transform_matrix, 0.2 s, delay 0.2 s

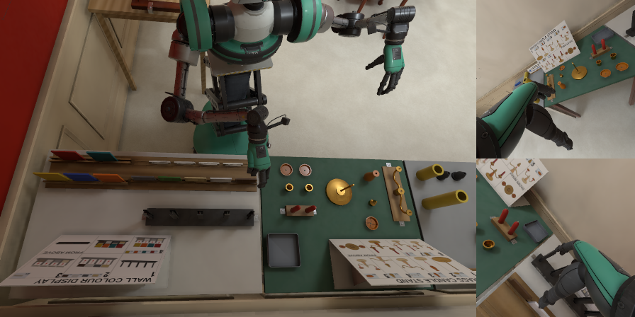R 553 -93 208, 10 -11 -99, 99 1 10, 96, tips 15 -12 123, 23 106 124, 6 106 125, -10 41 66, -21 39 60. L 338 425 329, 0 0 -100, -100 0 0, 96, tips 15 12 123, 21 -106 124, 4 -106 125, -13 -107 122, -28 -104 102. Base. Camera 788 -321 1083, -31 18 -93, 26 96 10
right matrix: 0.003 0.995 0.104 0.553 0.993 0.009 -0.114 -0.093 -0.114 0.104 -0.988 0.208; gripper: 0.096; thumb: 0.015 -0.012 0.123; index: 0.023 0.106 0.124; middle: 0.006 0.106 0.125; ring: -0.010 0.041 0.066; little: -0.021 0.039 0.060
left matrix: -0.001 -1.000 0.000 0.338 -1.000 0.001 0.000 0.425 0.000 0.000 -1.000 0.329; gripper: 0.096; thumb: 0.015 0.012 0.123; index: 0.021 -0.106 0.124; middle: 0.004 -0.106 0.125; ring: -0.013 -0.107 0.122; little: -0.028 -0.104 0.102
base: 0.000 0.000 0.000

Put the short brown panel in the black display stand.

right matrix: 0.214 0.977 0.016 0.543 0.977 -0.214 -0.023 -0.093 -0.019 0.021 -1.000 0.201; middle: 0.005 0.106 0.125; ring: -0.010 0.040 0.067
left matrix: 0.000 -1.000 0.000 0.338 -1.000 0.000 0.000 0.425 0.000 0.000 -1.000 0.329
